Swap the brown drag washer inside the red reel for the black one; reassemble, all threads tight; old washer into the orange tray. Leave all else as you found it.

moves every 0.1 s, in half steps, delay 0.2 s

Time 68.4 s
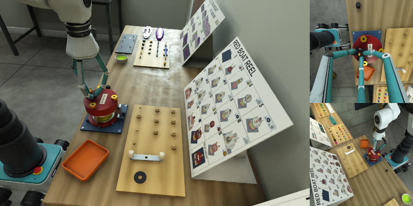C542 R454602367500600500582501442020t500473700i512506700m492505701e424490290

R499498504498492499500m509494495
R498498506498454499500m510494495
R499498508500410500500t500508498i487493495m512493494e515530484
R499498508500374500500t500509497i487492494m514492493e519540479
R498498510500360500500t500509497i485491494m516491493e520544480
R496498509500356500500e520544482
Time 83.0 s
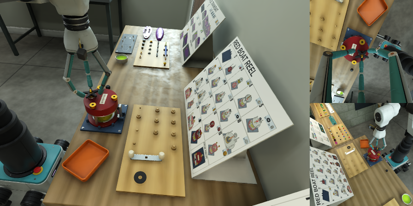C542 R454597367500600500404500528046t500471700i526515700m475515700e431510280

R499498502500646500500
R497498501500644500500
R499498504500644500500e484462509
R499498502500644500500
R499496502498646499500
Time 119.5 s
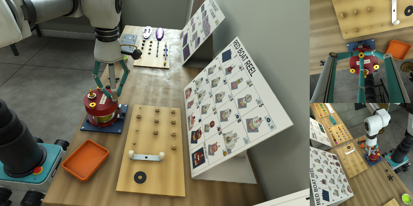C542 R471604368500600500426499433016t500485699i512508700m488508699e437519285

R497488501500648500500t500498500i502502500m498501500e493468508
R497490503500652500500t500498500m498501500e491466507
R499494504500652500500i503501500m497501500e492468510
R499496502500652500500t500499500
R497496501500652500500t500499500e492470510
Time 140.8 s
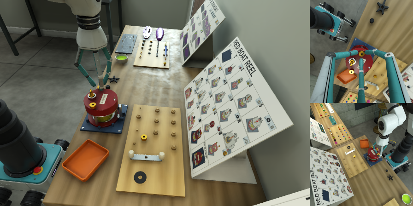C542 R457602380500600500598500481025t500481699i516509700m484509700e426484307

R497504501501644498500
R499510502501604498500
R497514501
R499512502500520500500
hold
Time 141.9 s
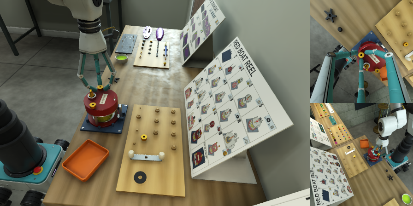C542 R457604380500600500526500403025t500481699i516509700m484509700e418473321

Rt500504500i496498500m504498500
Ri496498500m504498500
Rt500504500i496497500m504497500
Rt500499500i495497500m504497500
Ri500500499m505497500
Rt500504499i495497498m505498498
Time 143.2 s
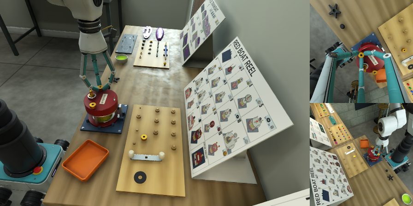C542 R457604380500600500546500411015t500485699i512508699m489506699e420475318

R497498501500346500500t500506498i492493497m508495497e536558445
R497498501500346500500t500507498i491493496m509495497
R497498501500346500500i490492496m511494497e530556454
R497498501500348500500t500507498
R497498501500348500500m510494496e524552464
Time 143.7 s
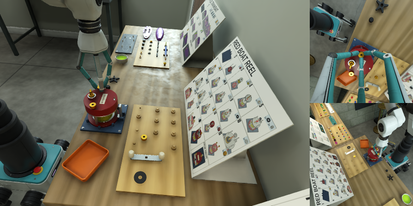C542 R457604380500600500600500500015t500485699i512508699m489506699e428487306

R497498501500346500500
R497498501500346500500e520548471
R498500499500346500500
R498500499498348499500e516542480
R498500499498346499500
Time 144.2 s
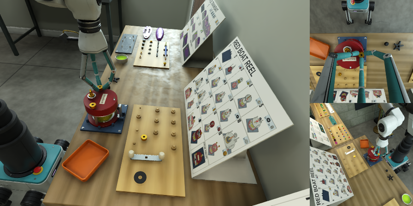C542 R457604380500600500534500594014t500486699i512508699m490507699e434500297

R498498499498346499500m509494497e514538486
R498498499500346500500
R498498499500348500500e511536487
R498500499500348500500
R500500500498346499500e510532491
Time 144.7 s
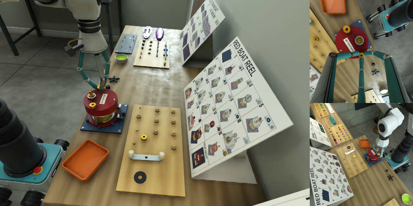C542 R457604380500600500431500573014t500486699i511509699m489507700e437508294

R500500500498346499500
R500498500498346499500
R500500500500346500500i491491496m511495496e508534490
R500500500500354500500
R500498500500396500500
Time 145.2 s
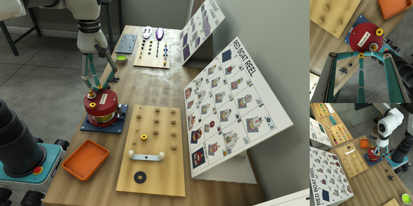C542 R457604380500600500404500471014t500486699i510508699m488506700e439515292

R499500502500444500500i492491496m512496496
hold
hold
hold
hold
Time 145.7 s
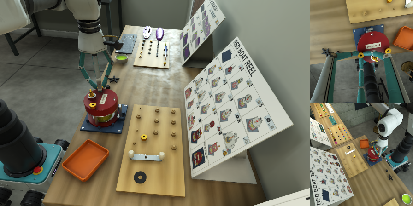C542 R457604380500600500435500424014t500485699i510508699m489507700e439518291

R499498502498506499500t500504499i496496498m506498498
R499498502498518499500t500499500i500500501m500499500
R499492502500558500500i501500500m499500500e495484502
R499484502501602498500t500498500i501501500m499501500e490474498
R499480502501634498500t500498500i502501500m499501500e488462504
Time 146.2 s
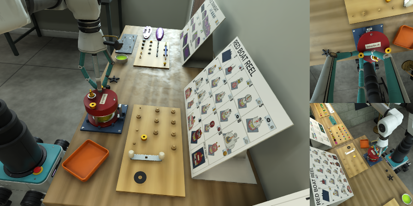C542 R457604380500600499431499428016t500484699i511508700m488507700e439518292

R497484503500648500500t500497500i503502500m498500500e487460506
R499490504500650500500t500499500e488462508
R497496503500652500500i503501500m497501500e488464508
R499498502500652500500m498501499
R499496502500652500500e486464508
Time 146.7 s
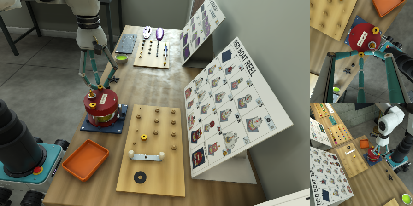C542 R457602380500600500401500515023t500481699i514510699m485509700e437510293

R497498501500652500500t500499501
R497498503500652500500t500499500e485460516
R497498503500652500500
R497496501500652500500i501500500e482456519
R497498501500652500500
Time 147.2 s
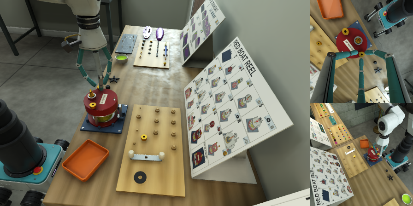C542 R457602380500600500468500595025t500481699i516510700m483509699e435503295

R499498502500652500500e478452524
R499498502500652500500
R499498504500652500500e475450531
R497498503500652500500
R497498501500652500500e470448538
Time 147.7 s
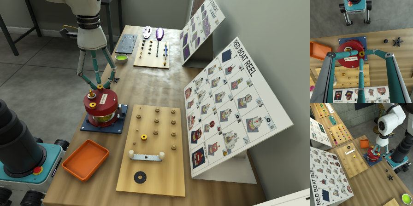C542 R457601380500600500570500571026t500481699i517510700m483509699e430493300

R497498501500652500500
R499496502500652500500e464444550
R499498502500652500500
R499498502501652498500e459444563
R499500502499652497500e467460552
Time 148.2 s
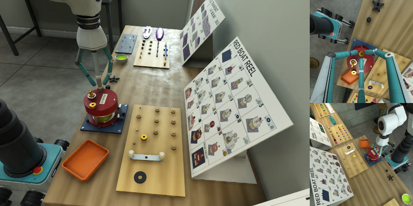C542 R457602380499600500595500470026t500481699i517510700m483509699e424482309

R499502502498644499500
R497510501500604500500
R499516502500556500500
hold
R497506501
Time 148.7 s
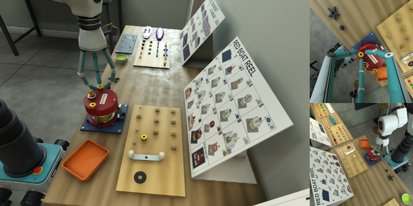C542 R457603380500600500527500404026t500481699i517510700m483509699e417473321

hold
hold
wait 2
Rt500504500i496497500m504498500
hold
Rt500504500i495497500m504498500
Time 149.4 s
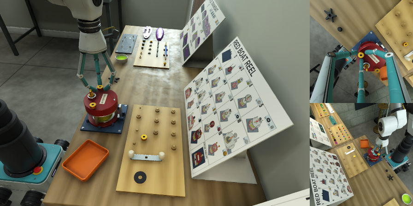C542 R457604380500600500526500403024t500482699i516509700m484509699e417473322

Rt500499500i495497500m504498500
Ri495497500m504498500
Rt500502500i498499499m501499500
Rt500507498i493496496m506497497
Rt500510497i488494495m510494496
R497498503500474500500
R497498503500426500500t500506499i490495497m509495497
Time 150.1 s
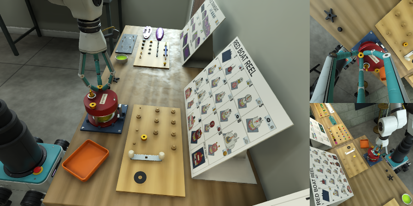C542 R457604380500600500526500403015t500484699i511506699m488506699e417473322

R497498501500382500500t500504499i493496498m507497498
R497498501500358500500i493494497m508497497e546556430
R499498502500350500500i492492496m509498497
R499498502500348500500t500505498m509500497e539558444
R499498502500346500500t500506498i491492496m510499497
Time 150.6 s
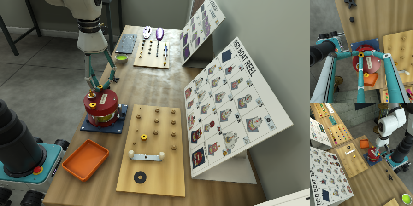C542 R457604380500600500579500439015t500485699i511508700m488505699e422479313

R497498501500346500500i490491496m511498497e530556454
R497498501500346500500t500507498
R497498501500348500500e526554465
R497498501500348500500t500506498m511498496
R497498501500346500500e521550472
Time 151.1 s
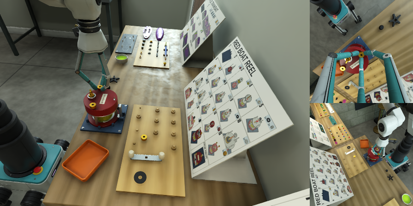C542 R457604380500600500590500543014t500486699i512508700m489506699e430490303

R497500501500346500500
R497498501498346499500e517542479
R497498501498346499500
R497498501498346499500e515542482
R497500501498346499500
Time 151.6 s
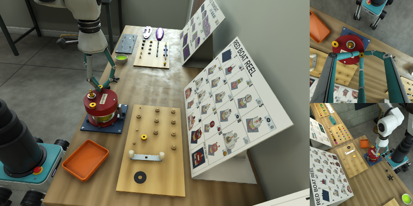C542 R457604380500600500491500600014t500486698i512508700m489507699e435502296

R497498501500348500500e512538485
R498498499498348499500m511498497
R498498499498346499500e511536489
R498498499498346499500
R498500499500346500500t500504499m513498496e510534491
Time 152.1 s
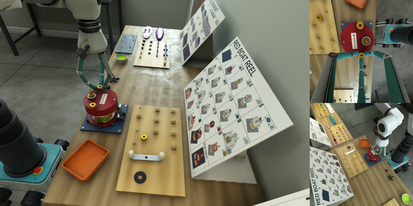C542 R457604380500600500412500547015t500486698i511508700m489507699e437509293

R498500499500346500500
R500498500500346500500e507528494
R500500500498374499500
R500498500498420499500
R499498502t500507498i492491496m507493497
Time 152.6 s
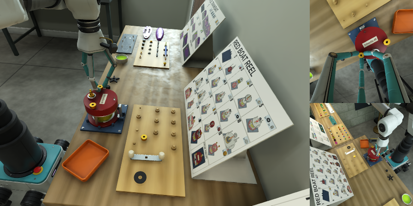C542 R457604380500600500419500441014t500485699i510508699m492510699e439516291

hold
Rt500506498i494492497m505493497
Rt500505499i496493498m503495498
Rt500504499i497495498m502496499
R501498503500506500500t500502500i499498500m501499500
R500498504500518500500t500500499i501500500m500501500
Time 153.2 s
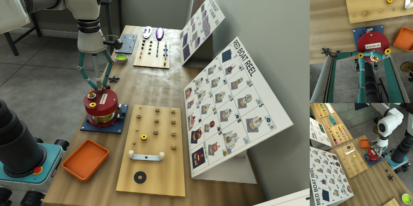C542 R457604380500600500435500424014t500484699i509507699m491509699e439518291

R499492504500558500500t500499500i501501500m500501500
R499484504500602500500t500498500i501501500m499500500e491474501
R497480501500634500500t500497500i502501499m498500499e487462501
R497482503500648500500t500498500m498500500e485456505
R497492503500652500500t500501500i503501500m497500500e487462506
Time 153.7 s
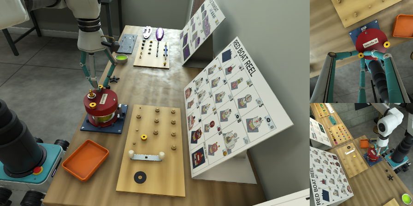C542 R457602380500600500408500462019t500482699i511509699m489512699e438514292

R499496502500652500500t500501500i504501500m496500500e489468506
R499496502498652499500t500500501m496499500
R497496503500652500500i502500500e488468508
R499498502500652500500t500499500m498499500e485460511
R497498501500652500500i501500501
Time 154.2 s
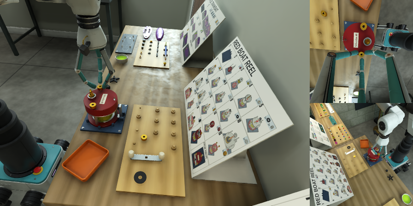C542 R457601380500600500424500564024t500481700i516510699m484511699e436506294

R497498501500652500500e482458513
R497498501500652500500
R499498502500652500500e481456521
R499498502500652500500
R499496502498652499500e477450527
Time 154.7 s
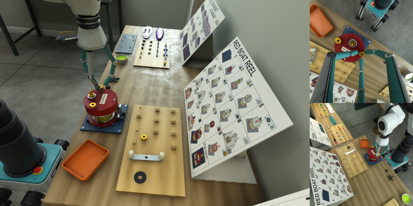C542 R457601380500600500512500599026t500481699i517510700m483510699e433499297

R497498503500652500500
R497498503500652500500e472448534
R497498501500652500500
R497498501500652500500e468446544
R499498502500652500500
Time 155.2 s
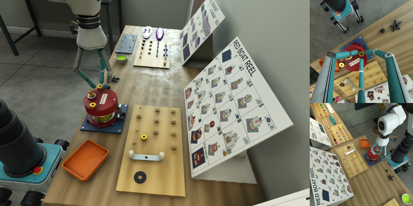C542 R457601380500600500597500524026t500481699i517510700m483510699e427486304

R499498502500652500500e461444556
R499498504500652500500
R499500504499652497500
R499502504499644497500e460454572
R497510501498604499500
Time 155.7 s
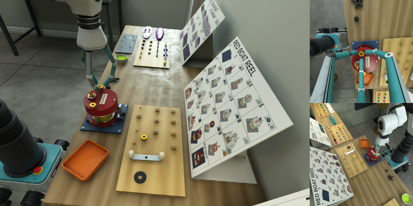C542 R457601380500600500566500425026t500481699i517510700m483510699e419475316

R497514501500556500500
R498514499
R500508500
hold
hold
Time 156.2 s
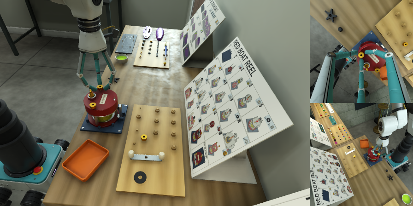C542 R457604380500600500526500403026t500481699i517510700m483510699e416471324

Rt500502501i497498500m501499501
Rt500504501i495497500m503498501
Rt500505500i495497500m504498500
Rt500507500i495497500m505497500
Rt500502500i499499500m505497500
Rt500501499m505497500
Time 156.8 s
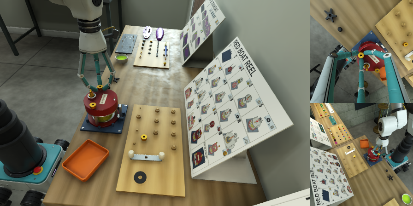C542 R457604380500600500526500403019t500484700i513507700m486509700e416471324

Rt500506498i494496498m504497498
Rt500511497i488493496m508495496
R499498502500492500500t500510497i490494496m506496496
R497498501500452500500m507496497
R497498501500404500500t500508497i492494496e532532450
R497498501500366500500i493493497
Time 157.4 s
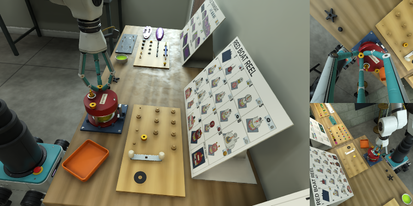C542 R457604380500600500528500404014t500486700i511507700m488507699e416472324

R497496501500352500500t500509497m508495497e544554431
R497496501500348500500t500510497i491492496m509495497
R498498499500348500500t500510497i489491495m510493496e538558440
R497498501500346500500
R497498501500346500500e533556453
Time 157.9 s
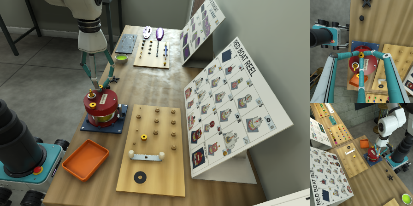C542 R457604380500600500598500478014t500486700i511507700m489507699e425483309

R497498501500346500500
R498498499500348500500e526552461
R498498499500348500500
R498498499500346500500e521550472
R499498502500346500500
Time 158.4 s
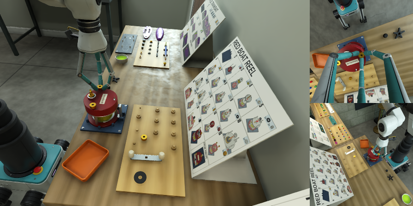C542 R457604380500600500571500570014t500487700i512508700m489507699e430492302

R499498502498346499500e519546477
R499498502498348499500i489489495
R500498500498346499500e516542485
R497498501500346500500
R498496499500346500500e512538485
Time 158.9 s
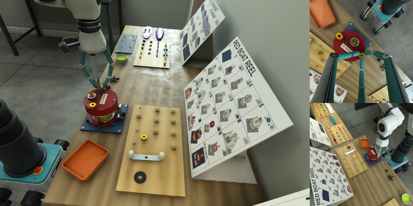C542 R457604380500600500469500595014t500487700i511508700m489508699e434502296

R497498501500348500500
R497498501500346500500e509534486
R497498501500346500500
R497496501500346500500e510534491
R499492502498346499500
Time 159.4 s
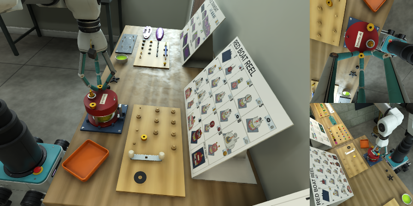C542 R457604380500600500401500515014t500487700i511507700m489508699e437510293

R499490502498354499500e508524495
R499482502500396500500
R499472502500450500500
R502442505500514500500
R514420509500564500500e484450509
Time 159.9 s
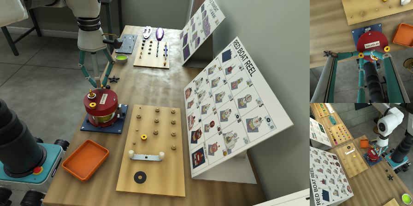C542 R457602380500600500433500425014t500486700i511507700m489507699e439515291

R553430523500604500500e491450529
R597456537500626500500e507464560
R632482546500638500500e520482583
R647496552498642499500i489491495m509492496e525494597
R647508552499644497500e528508605
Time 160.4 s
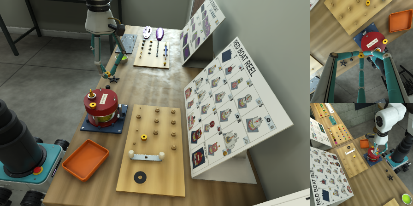C542 R467591383500600500403500474014t500486700i511507700m489507699e437508296

R642526550499644497500e529522610
R625562543499644497500e527538602
R604594536499644497500e524550593
R568620524500642496500e522554566
R538632512500634496500e519554546
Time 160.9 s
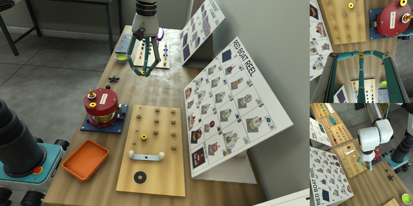C542 R499599394498600500436499577014t500486700i511507700m489507699e444512322

R515616506500610496500e512540530
R504590501499582497500
R500548500501548498500
R496520500
hold
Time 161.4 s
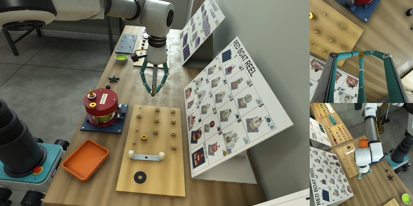C542 R504620395499600499503501600014t500486700i511507700m489507699e447519329

hold
hold
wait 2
R499502504
R499510504
R498518506
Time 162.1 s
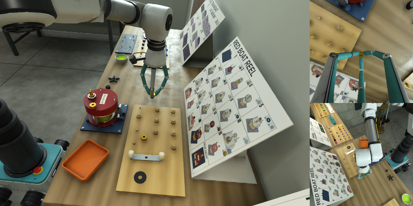C542 R504622395500600500509500600014t500486700i511507700m489507699e447520329

R498524506
R498524506
R499520504
R499516502
R497512501
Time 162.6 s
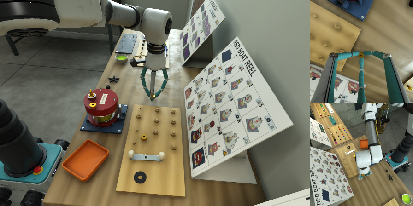C542 R504626396500600500509500600014t500486700i511507700m489507699e448523330

R497510501
R497506501
hold
hold
hold
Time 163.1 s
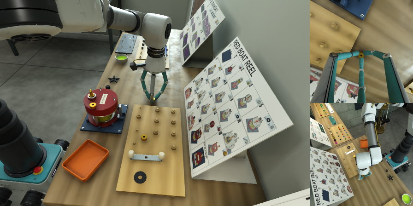C542 R504629396500600500509500600014t500486700i511507700m489507699e448524330

Rt500505498i495495498m504496498
Rt500501500i500500501m500500501
Rt500499500i501501500m499501500
Rt500499500i501501500m499501500
Rt500498499i502501499m498501499
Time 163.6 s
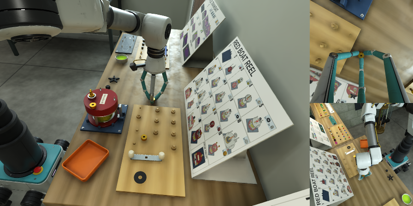C542 R504629396500600500509500600016t500485700i512507700m488508700e448524330

Rt500497500i502501500m498501500
Rt500495500i505502500m495502500
hold
hold
hold
R497494501
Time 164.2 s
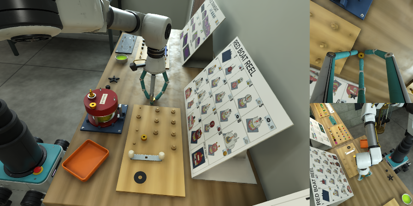C542 R504629396500600500509500600029t500479700i518510700m482510699e448524330

R497490501
R497484501
R497478501
R499458502500514500500e495478507
R499430502500540500500e488456508
R497398501498572499500
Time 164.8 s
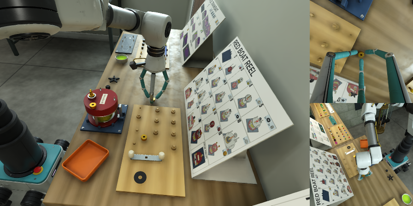C542 R504626396500600500509500600029t500479700i518510700m482510699e448522329

R490372498498596499500
R477364487500610500500e464404495
R458366469500616500500e452390475
R432386448500618500500e440382456
R409416431500618500500e430384437
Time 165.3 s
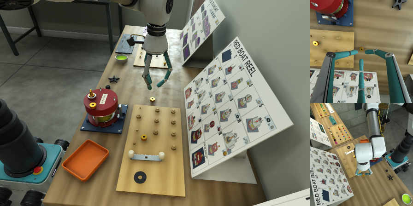C542 R503604395500600500562500579029t500479700i518510700m482510699e441504328

R392448418500618500500e425396426
R385476409501618503500e428416415
R381490407501620503500e431436405
R379496407501620503500e435454396
R380498409499618502500e436468394
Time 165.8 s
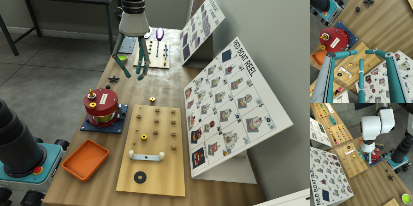C542 R483590379501600500600499505029t500479700i518510700m482510699e425482312

R382500410499614502500e442488384
R399508423499600502500e457510389
R425516444499578502500e479524410
R456518468499552502500e495526445
R479512488e502518473
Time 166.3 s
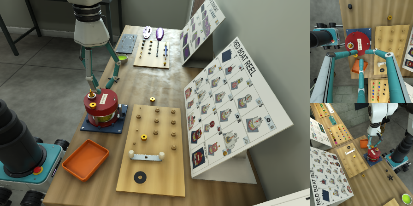C542 R460591360501600500573500432029t500479700i518510700m482510699e413478290

Re504510489
R497500503
hold
hold
hold
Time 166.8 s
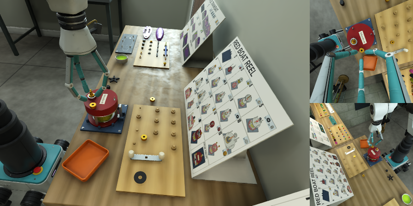C542 R456593357500600500561500420029t500479700i518510700m482510699e413480287

hold
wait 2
R497500501500514500500
R499504502500532500500
R499512502500560500500
R499516502500582500500
